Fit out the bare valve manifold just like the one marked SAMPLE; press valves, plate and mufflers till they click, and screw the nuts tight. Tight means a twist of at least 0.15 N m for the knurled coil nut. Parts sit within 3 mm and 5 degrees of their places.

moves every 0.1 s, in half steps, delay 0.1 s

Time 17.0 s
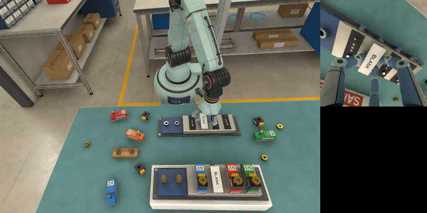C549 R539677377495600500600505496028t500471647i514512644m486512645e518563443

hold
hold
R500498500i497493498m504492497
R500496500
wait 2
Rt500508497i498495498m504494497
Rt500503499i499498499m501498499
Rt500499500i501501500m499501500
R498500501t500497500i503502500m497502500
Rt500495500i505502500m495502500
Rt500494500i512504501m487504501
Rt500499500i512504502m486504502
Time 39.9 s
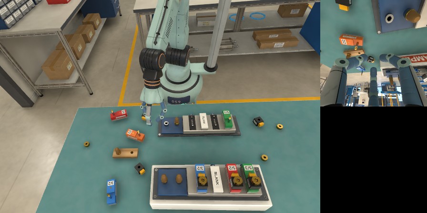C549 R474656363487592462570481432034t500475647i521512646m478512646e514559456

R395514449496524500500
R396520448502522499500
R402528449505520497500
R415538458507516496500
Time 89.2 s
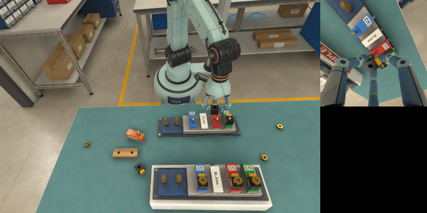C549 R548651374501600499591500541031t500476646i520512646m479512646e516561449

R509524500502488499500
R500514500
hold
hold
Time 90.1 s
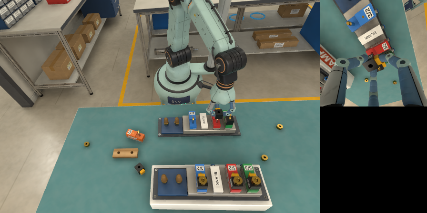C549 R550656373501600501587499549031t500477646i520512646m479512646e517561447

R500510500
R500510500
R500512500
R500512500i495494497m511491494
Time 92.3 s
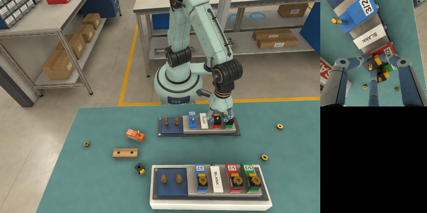C549 R550667373501600500587499549031t500476646i521511646m480512646e519563443

hold
Rt499508497i496497498m507492496
R500502500t500503499i498499500m503497499
R500502500501500502500t500499500i501500500m499500500
Rt500497500i503501500m497501500
Rt500497500i503502500m497501500
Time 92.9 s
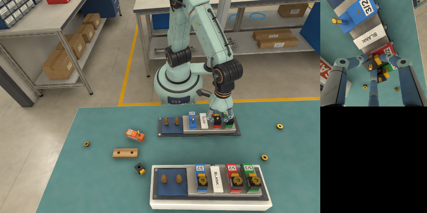C549 R550667373501600501587499549034t500474647i522512646m479513646e519563443

hold
R500502500i501501500m498501500
hold
R500502500m498502500
Rm497502501
hold
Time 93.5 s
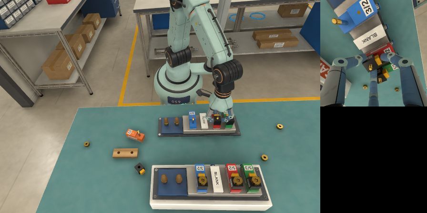C549 R550667373501600501587499549038t500473647i524513646m477513645e519563443

hold
hold
hold
R500482500m497502501
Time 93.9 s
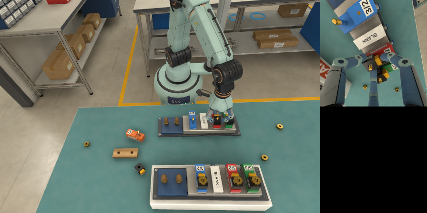C549 R550667373501600501587499549038t500473647i524513646m477513646e519563443

R497462499
R484442490495500498500t500499500m499501500
R466432482485504497500
R440438470472506494500t500499500i501501500m501500500
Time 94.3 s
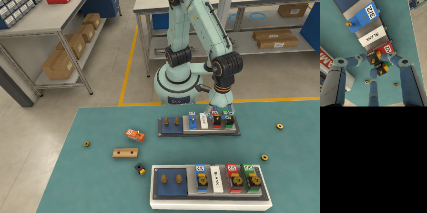C549 R547658372502600497587500549041t500472647i524513646m474515647e517562446

R418456459461508493500t500496500i504503500m497501500
R409470455455510496500t500496500
R405478452457512500500
R400484446471512504500
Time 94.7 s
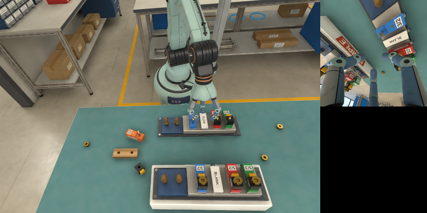C549 R530649362505595469590509542047t500468647i527516646m472516646e513558460

R395488441485514506500
R396492439492516506500
R392494439495516507500
R390498440497516506500
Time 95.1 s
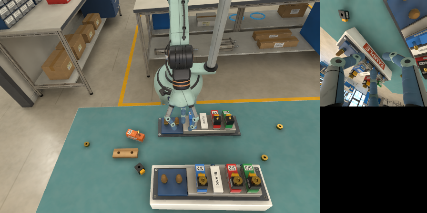C549 R504646348497591459594516530049t500468647i528516646m472516647e514559455

R395506440498516505500
R394516438505514504500
R398524438513514500500
R404536441528512497500
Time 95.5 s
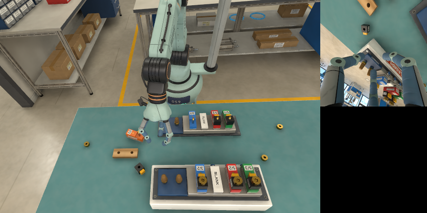C549 R484647337492592462596517522049t500468647i528516646m472516647e511562444

R417550448541510492500
R433570458545510488500
R447586467541508488500
R470588482526504493500
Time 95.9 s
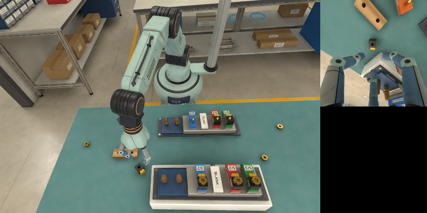C549 R468660327497600491598504517049t500468647i528516646m472516646e499578417

R487582493512504498500
R499556498504502498500
R502536499
R500518500
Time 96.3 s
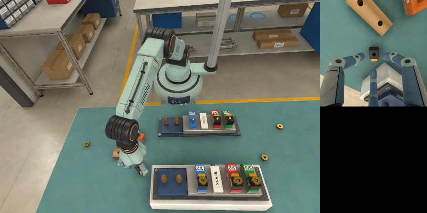C549 R465676326500600500599500516049t500468647i528516646m472516646e494591405

hold
hold
R503510501498498501500
R504520500498496501500
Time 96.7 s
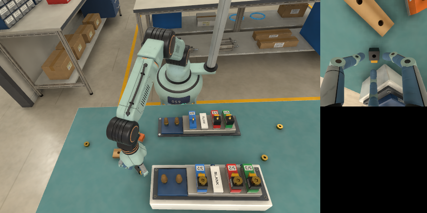C549 R465677326500600500599500516049t500468647i528516646m472516646e494591405

R503526501
R500528500t500506500i495497500m505497500
R500526500t500512500i490494500m510494500
R500520500t500512500i490494500m510494500
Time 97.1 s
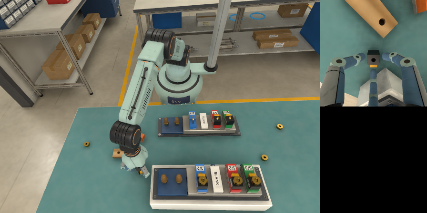C549 R465683326500600500598500517039t500473647i524514646m475514647e494592404

R500512500t500512500i490494500m511494500
Rt500502499i498498499m503499499
Rt500505497i494495496m507497496
Rt500508495i490493494m511494494
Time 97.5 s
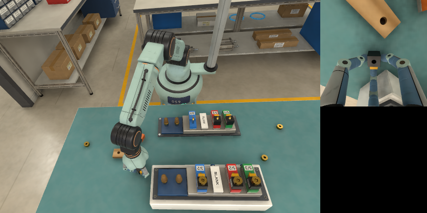C549 R466684326500600499598500517033t500477647i521513647m478512647e494592403

Rm511494494
Ri490493495
hold
Rm510494496
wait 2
R501486502500506500500
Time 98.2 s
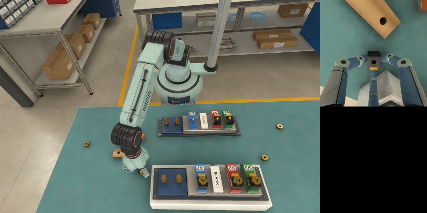C549 R466684326500600499598500517031t500477646i521513646m479512646e494593403

R502472504498514501500
R510458511490526503500i491492496m510495496
R520456517481538503500
R527454522474548502500
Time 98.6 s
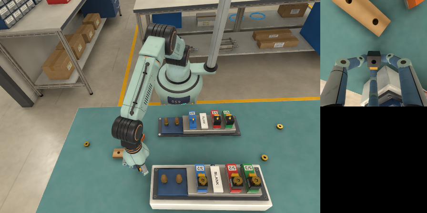C549 R467678327498600495600502503031t500477646i521512646m479512646e495588407

R529462526469554500500
R530468527467554497500
R531470529468554494500
R532474526469554489500
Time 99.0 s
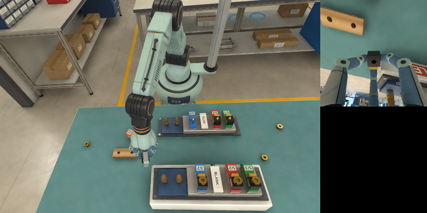C549 R474669333492595471591496459031t500477646i522512646m480512646e504571425

R532476526472556485500
R532480526478556480500
R532480526484556474500m508494496
R529480526490556472500
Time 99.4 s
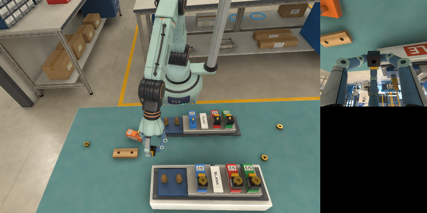C549 R481665338489590458564474428031t500477646i522512646m480512646e509565437

R528482524494556471500
R530484523496556471500
R531484525496556471500
R531484525496558471500
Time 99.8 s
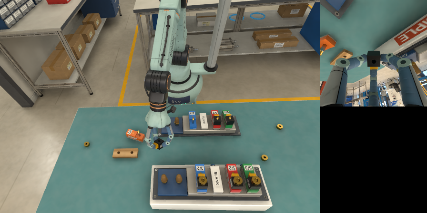C549 R486661343491591458528462412031t500477646i522512646m480511646e510563442

R531486525496556471500
R528486524496556471500
R528486524498558470500
R530486523498556470500
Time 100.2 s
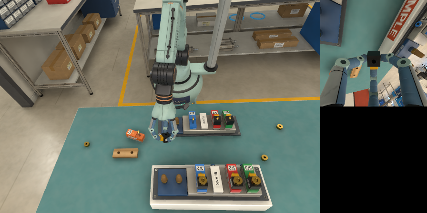C549 R493658348493591459479458411031t500477646i522512646m480511646e512561449

R531486525499556471500
R531486525499558471500
R531486525498558470500
R531488525499558471500
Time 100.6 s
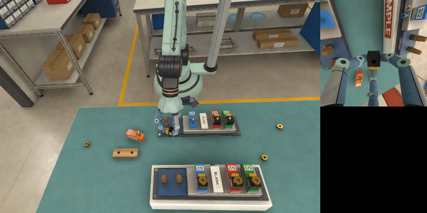C549 R500655354495592460436466431031t500477646i522512646m480511646e514559455

R532488526500558470500
R532486526503556471500
R532488526510556472500
R533488525517556476500
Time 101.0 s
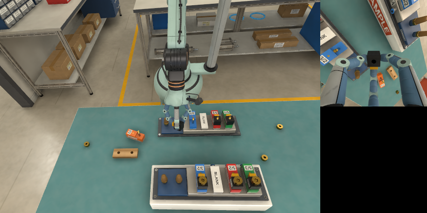C549 R507652360498593463408484465031t500477646i522512646m480511646e514558461

R535490525522556477500t500509496i490492495m507494497
R535490525526556480500
R536492526528556484500
R540496529530554489500
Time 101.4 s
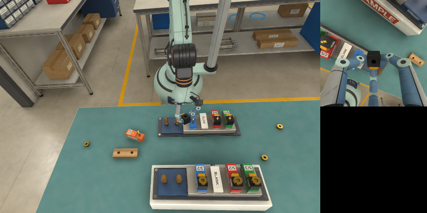C549 R515650366500598482401502511031t500477646i521512646m479511646e514559460

R541500531529554492500
R537512528524548494500
R530522523517540498500
R518526513509526500500
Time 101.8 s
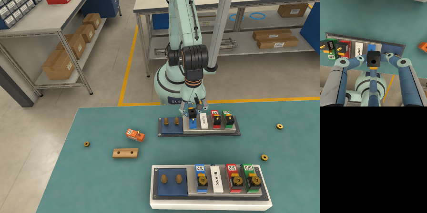C549 R523653373501600499411501546031t500477646i521512646m479511646e514559455

R507522505504512498500
R501512502
R500504500500502500500
hold
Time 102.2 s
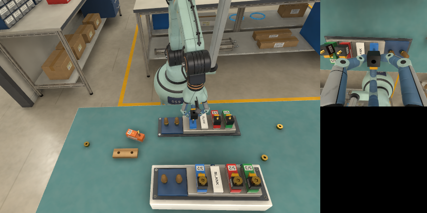C549 R524656374501600501414501551031t500477646i521512646m479511646e514560453

hold
hold
R500504500
R500510500497502499500
R498512501497504499500
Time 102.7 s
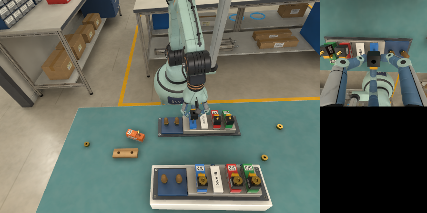C549 R524657374501600500414501552031t500477646i521512646m479511646e514560453

R498510501
R500510500
R500512500
R500512500
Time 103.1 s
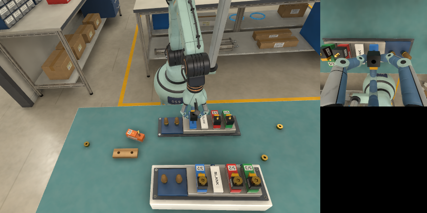C549 R524659374501600499415502553031t500477646i521512646m479511646e514560453

R500510500
R500510500
R500510500m507496497
R500510500
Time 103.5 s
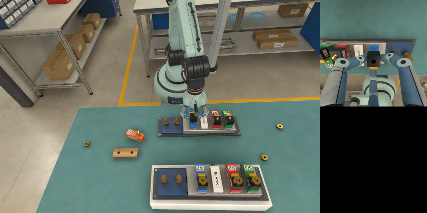C549 R524661374501600499415502553031t500477646i521512646m479511646e514560452

R500514500
R500500500
hold
hold
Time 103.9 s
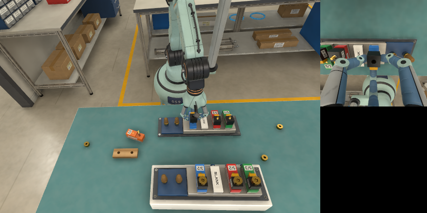C549 R524662374501600499415501553031t500477646i521512646m479511646e514560451

hold
hold
Ri491490495m506496498
hold
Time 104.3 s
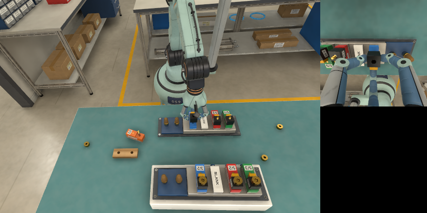C549 R524662374501600499415502553031t500477646i521512646m479511646e514560452

R500502500
R500508500
R500512500
R499512498
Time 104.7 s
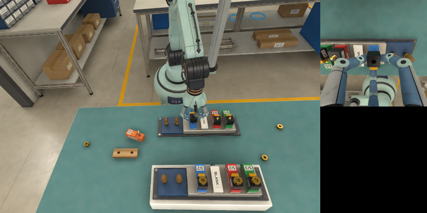C549 R524663374501600499415502553031t500477646i521512646m479511646e514560451

R500512500
R500512500
R499512498
R499510498
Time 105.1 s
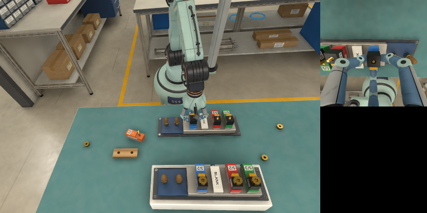C549 R524666374501600499415501553031t500477646i521512646m479511646e514561450

R502510499
R502512499
hold
R499502498
